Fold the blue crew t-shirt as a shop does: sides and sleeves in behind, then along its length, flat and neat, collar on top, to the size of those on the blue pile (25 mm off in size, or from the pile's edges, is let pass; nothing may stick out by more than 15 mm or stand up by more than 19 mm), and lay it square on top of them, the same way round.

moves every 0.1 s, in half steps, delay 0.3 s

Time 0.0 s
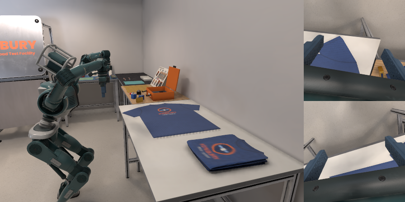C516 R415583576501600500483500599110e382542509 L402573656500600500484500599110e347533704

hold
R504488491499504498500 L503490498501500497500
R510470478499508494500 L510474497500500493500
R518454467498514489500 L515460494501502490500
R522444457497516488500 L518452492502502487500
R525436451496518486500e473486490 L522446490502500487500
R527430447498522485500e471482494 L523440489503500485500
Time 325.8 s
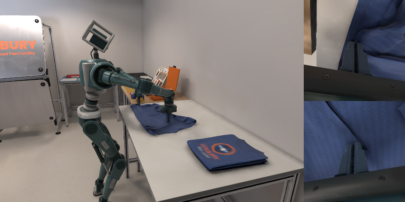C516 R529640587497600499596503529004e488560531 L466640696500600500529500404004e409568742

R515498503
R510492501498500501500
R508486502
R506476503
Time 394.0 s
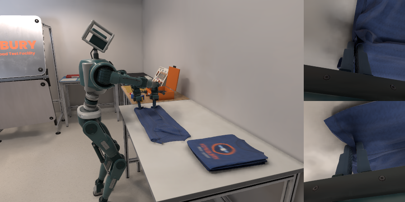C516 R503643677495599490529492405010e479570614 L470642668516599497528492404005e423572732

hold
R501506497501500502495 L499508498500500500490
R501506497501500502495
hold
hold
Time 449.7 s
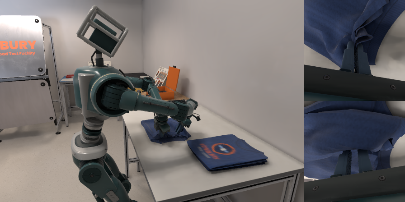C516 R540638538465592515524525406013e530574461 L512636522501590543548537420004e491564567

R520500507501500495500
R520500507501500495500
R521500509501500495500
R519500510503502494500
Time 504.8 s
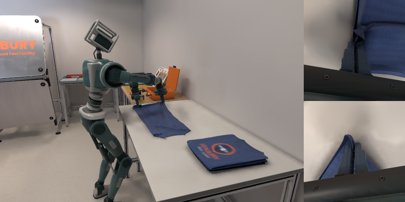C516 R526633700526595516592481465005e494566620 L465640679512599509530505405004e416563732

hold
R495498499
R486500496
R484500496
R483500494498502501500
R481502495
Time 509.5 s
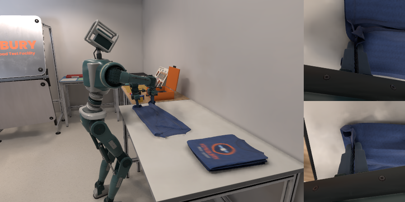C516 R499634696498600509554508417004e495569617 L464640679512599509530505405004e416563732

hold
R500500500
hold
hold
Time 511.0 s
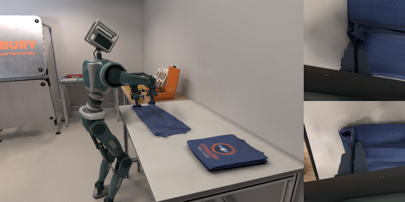C516 R499637697498600509553508416004e494570618 L463640682512599509530505405004e414562733

R500508500501492497500 L497502506
R500508500500494500500 L499500505
R498506501500496500500
hold
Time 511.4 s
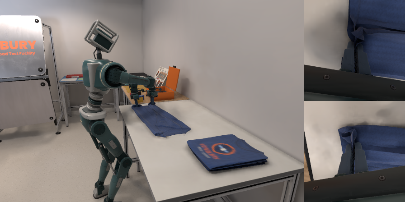C516 R498639698500600509561507421004e493571619 L462641684512599509530505405004e411562735

R500500500
hold
R501500502500500500514
hold
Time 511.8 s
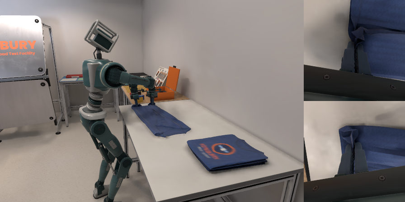C516 R498640698500600509563507422004e492571619 L462641684512599509530505405004e411562735

hold
hold
hold
hold
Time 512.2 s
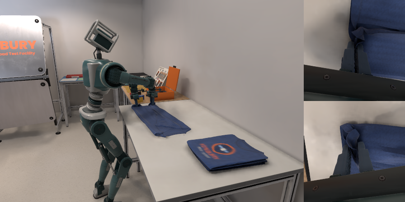C516 R498640698500600509563507423018e492571619 L462641684512599509530505405004e411562735

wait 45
R500502500
hold
hold
R498500501
R493500504
R491500508501502502500
R488500512504502502500
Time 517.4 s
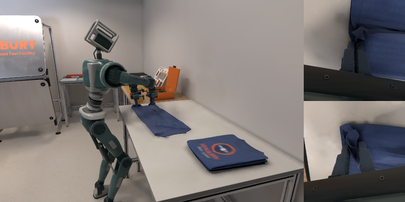C516 R498640698500600509563507422018e492571619 L462641684512599509530505405004e411562735

R486500515505504501500
R483500519505504501500
R483498519505504501500
R487498517504504502500
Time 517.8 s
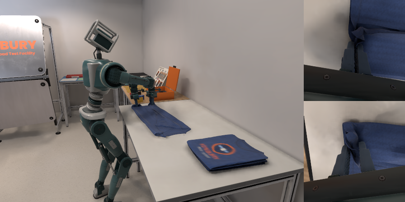C516 R497640699499600510562508422018e491571620 L462641684512599509530505405004e411562735

R490498515503504501500
R495496512502506499500
R499492510500506500500
R502484508500508500500
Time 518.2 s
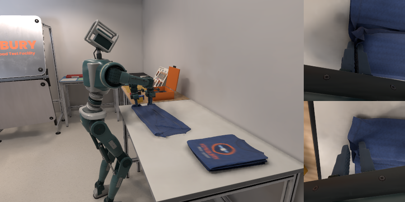C516 R493640704498599514559512420018e489572622 L462641684512599509530505405004e411562735

R502480508500510500500
R505478504500510500500
R505478504502510499500
R508476502502510499500
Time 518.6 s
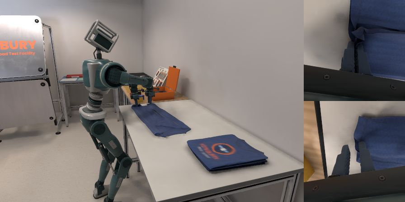C516 R493638706499599514555513418018e488571624 L462641684512599509530505405004e411562735

R511476498499510498500
R514478496499510498500
R516476495499512498500
R519474493498512497500
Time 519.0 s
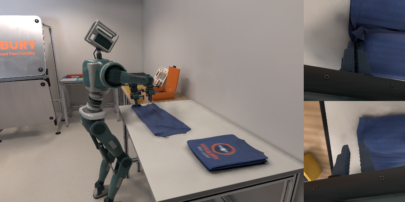C516 R494633707500599515549513414018e489568624 L462641684512599509530505405004e411562735

R520474491498512497500
R523472489498512497500
R523474489498512497500
R514484492499508498500
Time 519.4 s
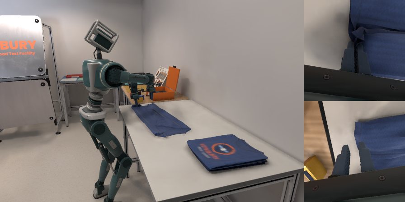C516 R497628705503599514542511410018e491565623 L462641684512599509530505405004e411562735

hold
hold
hold
hold
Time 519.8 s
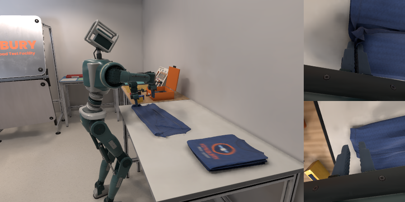C516 R501623703506599513534510407018e493562621 L462641684512599509530505405004e411562735

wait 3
R496510500495498499531
R491520501488498500500
R489524502487498501500
R493522500489498502500
R492522498489498502500
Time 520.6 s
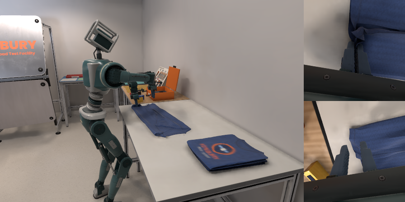C516 R501624703507599510535507407027e492562622 L462641684512599509530505405004e411562735

R492522498489498502500
R494520501491498501500
R496518500493498500500
R496518500494498501500
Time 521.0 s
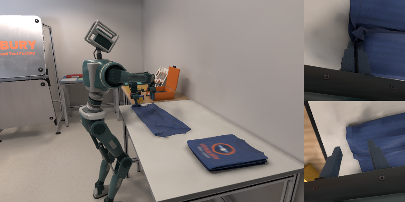C516 R499629703505600501536499407049e487564628 L462641684512599509530505405004e411562735

R497518499
R497518499497500499500
R499518498497500499500
R497518499498500501500
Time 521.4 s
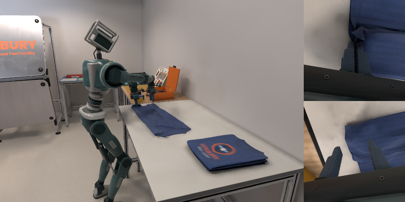C516 R498633703504600496538495407049e480566632 L462641684512599509530505405004e411562735

R500518500498500501500
R500516500498500501500
R498514501
R500514500
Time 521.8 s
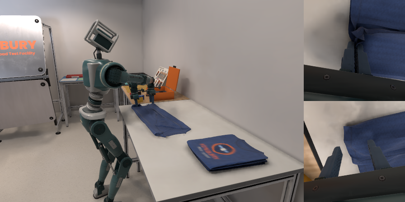C516 R498637703504600494537493408049e477567634 L462641684512599509530505405004e411562735

R499516498
R500514496
R500512496
R501508497
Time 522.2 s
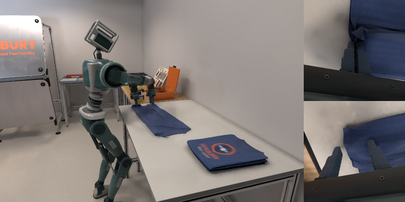C516 R498640703504600494538493408049e473569636 L462641684512599509530505405004e411562735

hold
hold
hold
hold
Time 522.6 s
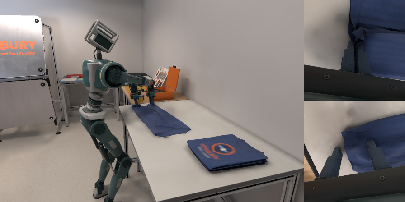C516 R497643702504600493538493408049e474570635 L462641684512599509530505405004e411562735

R500502500498500501497
hold
R500502500
R502502499500500500497
hold
R502502499500500500497
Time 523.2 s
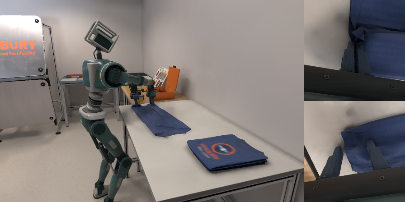C516 R497643702503600493538492408046e472570637 L462641684512599509530505405004e411562735

hold
R502502499500500500497
hold
R502502499500500500497
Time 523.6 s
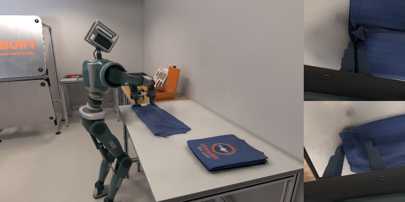C516 R498643701503600492538492408040e471570637 L462641684512599509530505405004e411562735

hold
R502504499502500499497
R501504497
R501502497501500502497
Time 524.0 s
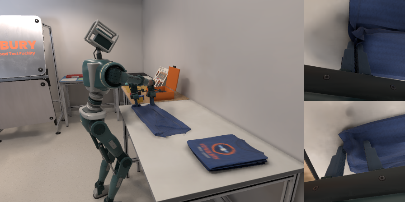C516 R498643701503600492537491408035e472570637 L462641684512599509530505405004e411562735

hold
R502504499500500500497
hold
R501504497500500500497
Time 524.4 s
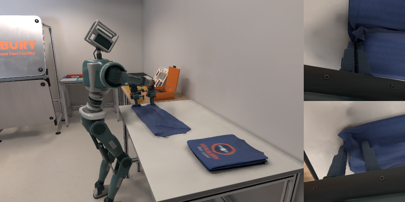C516 R498643701503600493538492408029e475570635 L462641684512599509530505405004e411562735

hold
R501504497500500500497
hold
R501504497501500502497
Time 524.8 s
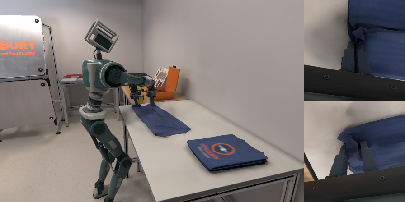C516 R498643700504600493538492408024e475570635 L462640684512599509530505405004e411562735

R501504497
R501504497500500500497
hold
R501504497500500500497
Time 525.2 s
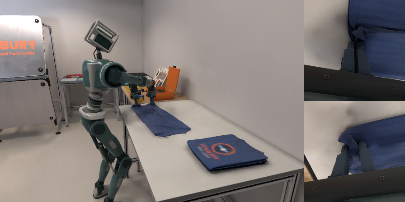C516 R498643700503600493538492408019e476570634 L462640684512599509530505405004e411562735

hold
R502506499500500500497
hold
R500504500500500500497
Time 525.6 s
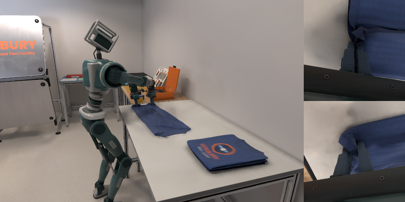C516 R499643700504600493538492408014e477571633 L462641684512599509530505405004e411562735

hold
hold
hold
R502506499500500500495
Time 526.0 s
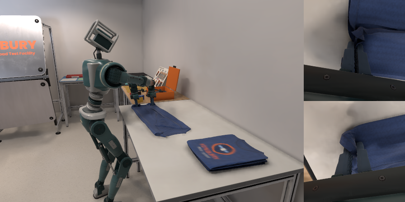C516 R499643700504600493538492408011e477570633 L462641684512599509530505405004e411562735

R502506499500500500495
hold
hold
hold
hold
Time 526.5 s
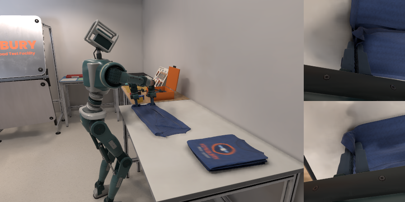C516 R499643700504600493538492408006e477570633 L462640684512599509530505405004e411562735

R499500498504504502500 L500498500497494499500e500496500
R501492497506506503500e530508476 L500494500496490498500e497494502
R502486499507504505490 L500490500496488498500
R502482499507504505500 L500488500497488499500
R502478499506506503500 L502486499497488499500
R503476498505506501500 L502482496497488499500
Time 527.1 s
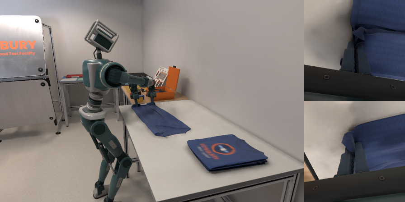C516 R499642699502600496536495407005e481571630 L462640684512599508534503406004e411561735

R502474496505504501500 L501480497497490499500
R501474497504504502500 L501480497499490498500
R502472496504506502500 L502476496499492498500
R504468495501506502500 L501472495500492500500
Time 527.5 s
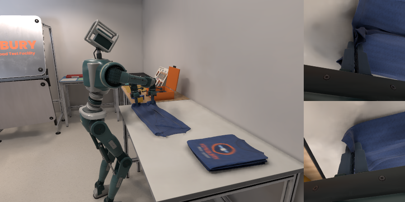C516 R499637699500600501532500405004e486570626 L462636684512599507543501410004e410560736

R505464493500506500500 L503468494500492500500
R504460491500506500500 L504462491500494500500
R506458490501508502500 L505458488500494500500
R506456487501508502500 L506456487500494500500
